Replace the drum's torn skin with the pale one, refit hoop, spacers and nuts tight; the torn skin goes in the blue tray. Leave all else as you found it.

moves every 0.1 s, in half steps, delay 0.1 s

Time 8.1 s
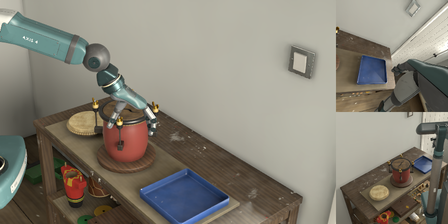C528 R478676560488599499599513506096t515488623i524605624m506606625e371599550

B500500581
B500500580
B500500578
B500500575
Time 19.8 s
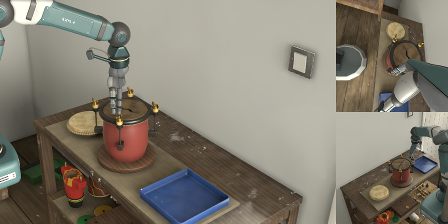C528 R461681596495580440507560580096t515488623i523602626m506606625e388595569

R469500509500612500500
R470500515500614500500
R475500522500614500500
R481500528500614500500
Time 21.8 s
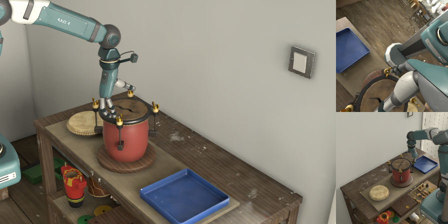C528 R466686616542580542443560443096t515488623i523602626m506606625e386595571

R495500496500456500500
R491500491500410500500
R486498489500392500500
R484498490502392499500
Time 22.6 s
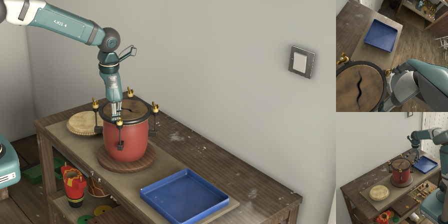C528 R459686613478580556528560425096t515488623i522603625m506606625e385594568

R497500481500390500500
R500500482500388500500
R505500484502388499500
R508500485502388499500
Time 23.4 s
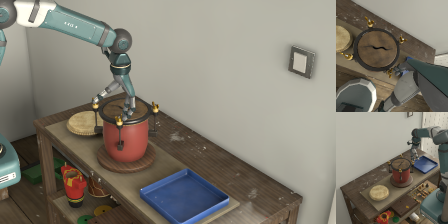C528 R458686602446580474572560535096t515488623i524608623m506606625e391596570

R517500498500388500500i502498501
R518500500500388500500
R518500504500388500500i502498501
R515500508500388500500
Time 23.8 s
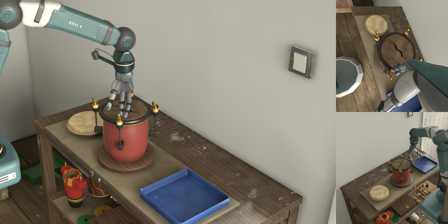C528 R464686600483580442523560577096t515488623i524608624m506606625e394597572

R512500510500388500500i502498501
R511500512498388501500
R510500515498390501500
R508500516498390501500
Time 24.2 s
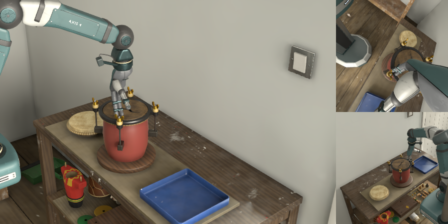C528 R469686603532580449459560568096t515488623i524606624m506606625e393597573

R504498516500388500500i501499500
R499498516500388500500
R497500515500390500500
R497500515500396500500i501500500
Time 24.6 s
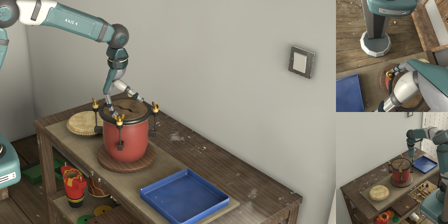C528 R471686608559580488422560516096t515488623i524605624m506606625e390597572

R497500508500434500500
R499500503
hold
hold
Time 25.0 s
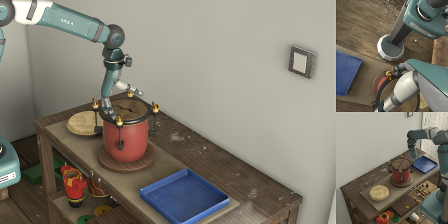C528 R470686611558580518424561476096t515488623i524606624m506606625e388596571

R502484490500536500500
R503472483500576500500i500499500
R502476474500598500500
R501488470500608500500i499500500
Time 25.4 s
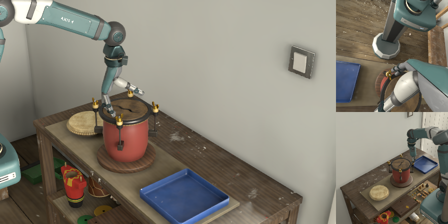C528 R470683609561580502420561498096t515488623i525605624m506606625e388596571

R495496469500614500500
R489498470500616500500
R482500473500614500500
R476500479500614500500
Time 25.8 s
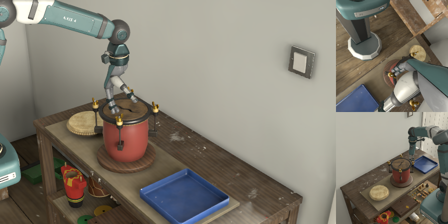C528 R469681600542580456445560558096t515488623i524606624m506606625e390596571

R472500485500614500500
R470500489500614500500
R467500497500614500500
R466498504500614500500
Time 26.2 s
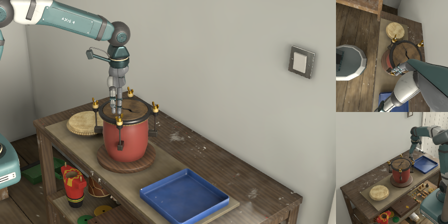C528 R461681596494580440508560580096t515488623i524605624m506606625e388595569

R468500512500614500500
R471500517500614500500
R476500523500616500500
R481498528500616500500
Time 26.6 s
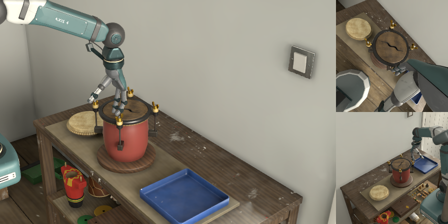C528 R453681599455580460560560553096t515488623i524605624m506606625e384594567

R487500531500614500500
R492500533500614500500
R499500534500614500500
R508500534500614500500
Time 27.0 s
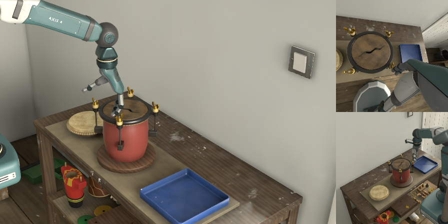C528 R449681608442580515578560481096t515488623i524605624m506606625e381593566

R515500530500614500500
R521500528500614500500
R524500521500614500500
R529500517500616500500
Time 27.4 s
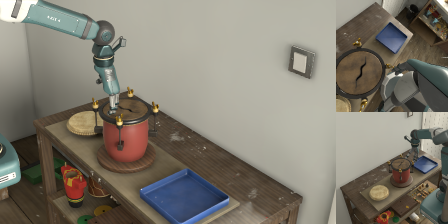C528 R453681616473580554536560429096t515488623i524605624m506606625e380593566

R533504508500616500500
R532510502500612500500
R529520496500604500500
R525526492500590500500
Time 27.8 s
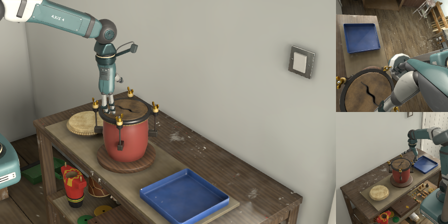C528 R462682618523580556470560426096t515488623i524605624m506606625e383594569

R517520494500554500500
hold
R499500498500504500500
hold
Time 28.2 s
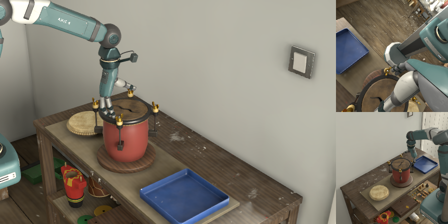C528 R466686617544580541442560445096t515488623i524605624m506606625e387595571

hold
hold
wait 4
R494500496500454500500
R488500490500408500500
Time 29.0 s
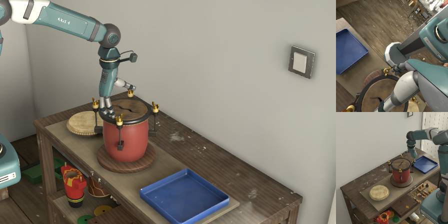C528 R466686616544580541441560446096t515488623i524605624m506606625e386595571

R483498489500392500500
R483498489500390500500i501501500
R485500488500390500500
R486500487500388500500
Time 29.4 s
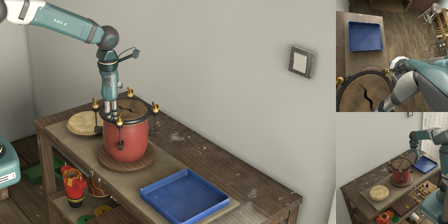C528 R461686615504580560494560420096t515488623i523605624m506606625e384594568

R491500482502388499500
R494500483502388499500i502500500
R498500483500388500500
R500500482500388500500i503499500
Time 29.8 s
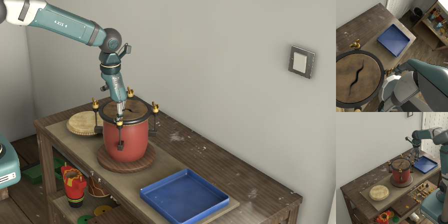C528 R457686611459580544555560442096t515488623i523607624m506606625e385594567

R503500483500388500500
R505500484500388500500
R509500487500388500500
R510500488500386500500
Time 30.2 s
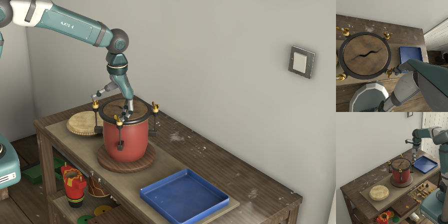C528 R457686605440580499580560501096t515488623i523605624m506606625e389596569

R512500492500386500500i503501500
R512500494500388500500
R514500497500388500500
R515500499500388500500
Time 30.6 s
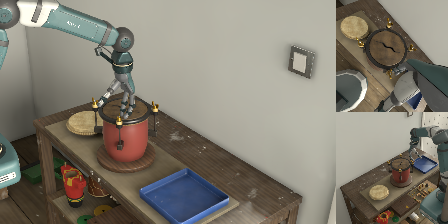C528 R461686601461580455553560560096t515488623i523605624m506606625e393597571

R515500503500388500500
R515500508498388501500
R514500511498388501500
R511500512498386501500
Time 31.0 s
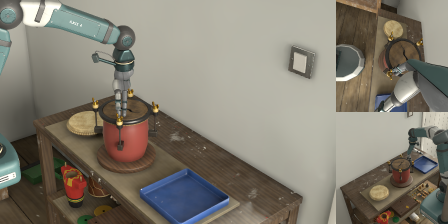C528 R467686601507580440491560580096t515488623i524606624m506606625e394598572

R507500514498388501500
R505500515498388501500
R502500517500388500500
R500498518500388500500
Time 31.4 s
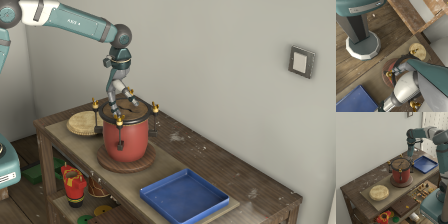C528 R470686605549580465435560546096t515488623i524606624m506606625e392597573

R497498517500388500500
R497500515500396500500
R497500508500436500500i501500500
R499500503498476501500
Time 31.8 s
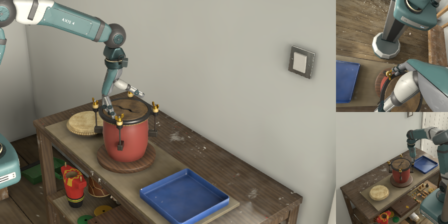C528 R470686611559580512422561484096t515488623i525606624m506606625e389596572

hold
R502500499500500500500
R501498497500506500500
R502486490500538500500i500499500
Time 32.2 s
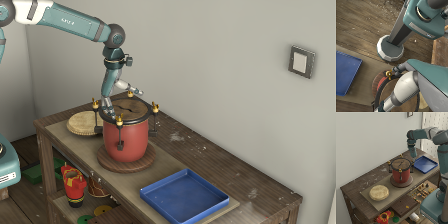C528 R470686611557580518424560476096t515488623i525607624m506606625e389596571

R503474483500572500500
R501476475500596500500
R498486470500608500500
R495494469500614500500i500504499
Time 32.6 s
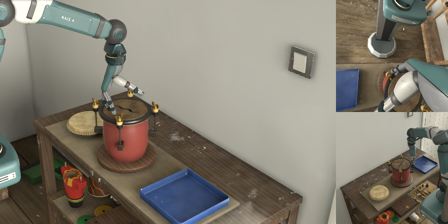C528 R470682607559580490421560513096t515488623i524602626m506606625e389596571

R490498471500614500500
R482500473500614500500
R475500477500614500500
R471500483500614500500
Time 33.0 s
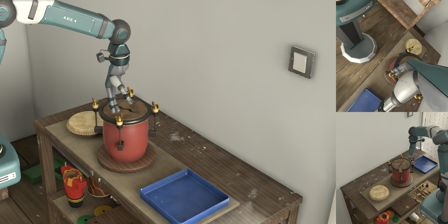C528 R467681599532580449458560568096t515488623i524604625m506606625e390596570

R469500491500614500500
R468500498500614500500
R466500504500614500500
R468500512500614500500
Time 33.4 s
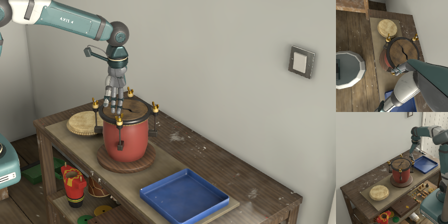C528 R458681597482580443524560576096t515488623i524605625m506606625e387595568

R471500517500614500500
R476500523500614500500
R481500528500616500500
R487500531500614500500
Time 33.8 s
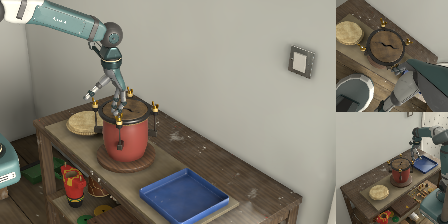C528 R451681601445580476573560531096t515488623i524605625m506606625e383594566

R493498535500614500500
R502498535500614500500
R508500534500616500500
R514502531500614500500
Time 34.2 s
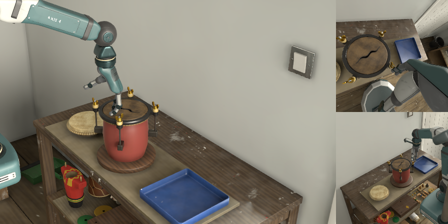C528 R449681609443580520575560473096t515488623i524605625m506606625e380593566

R520500526500614500500
R526500520500614500500
R529500517500614500500
R531504509500614500500
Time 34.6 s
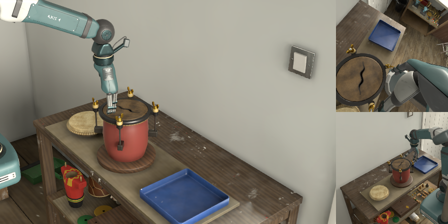C528 R455681618485580558520560423096t515488623i524605625m506606625e380593567

R533508503500614500500
R531520495500606500500
R525528492500590500500
R514520493500554500500
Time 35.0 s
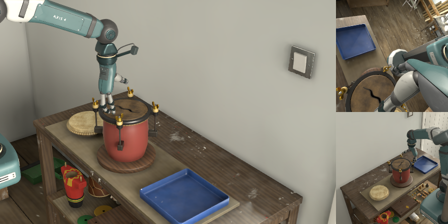C528 R463683618532580550456560433096t515488623i524605625m506606625e384595570

R505506497
hold
R500500500500500500500
hold
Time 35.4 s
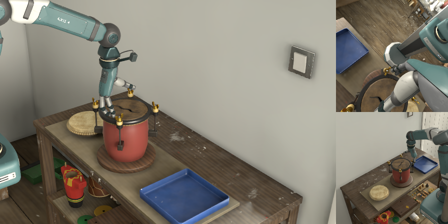C528 R466686617544580541442560445096t515488623i524605625m506606625e386595571

hold
R495500494500456500500
R487500488500410500500
R482498487500392500500
R482498487500390500500
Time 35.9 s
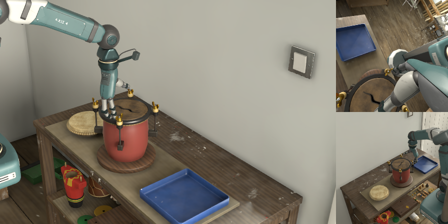C528 R463686616522580556470560426096t515488623i523604625m506606625e385595570

R484500486500388500500i501502499
R487498484500388500500i501503499
R491498482502388499500
R494500483502388499500i502504499
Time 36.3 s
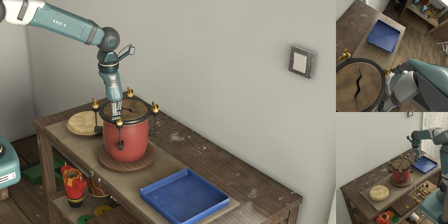C528 R458686613474580554534560428096t515488623i522604625m506606625e384594567

R498500483500388500500
R502500481500388500500i503502499
R505500484500388500500i503501500
R508500485500388500500
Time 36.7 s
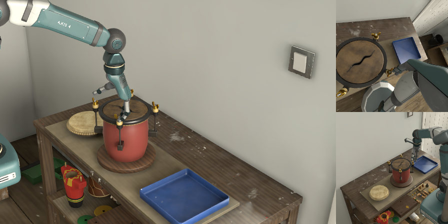C528 R456686607442580517576560477096t515488623i522606624m506606625e387595568

R511500486500388500500i504501500
R512500487502388499500
R514500493502388499500
R515500495500388500500i503500500
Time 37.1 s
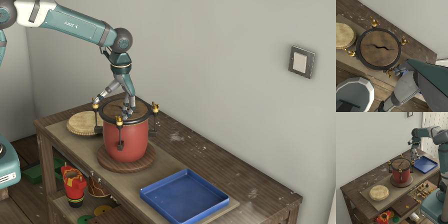C528 R458685602445580475572560534096t515488623i523607624m506606625e391596569

R517500498500388500500i503500500
R516500501500388500500
R516500505500388500500i503500500
R513500509498388501500
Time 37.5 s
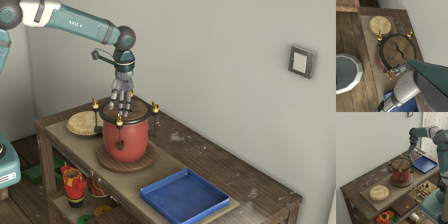C528 R465685600489580441516560578096t515488623i524606624m506606625e393597571

R512500510498388501500
R511500512498386501500i502500500
R507500514498388501500
R505500515498388501500i501500500
